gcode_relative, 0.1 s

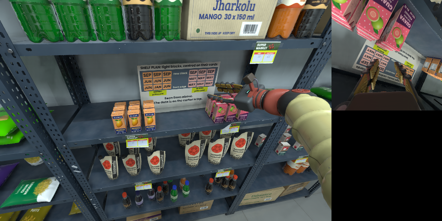R 560 -139 151, 92 30 -25, -38 79 -48, 50. Base. Head -10 32. Camera 61 175 397, 83 -15 -53, -17 -98 0

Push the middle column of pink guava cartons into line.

G91 G1 X1.0 Y3.6 Z-0.5 A3.9 B0.5 C-1.4 S50.3
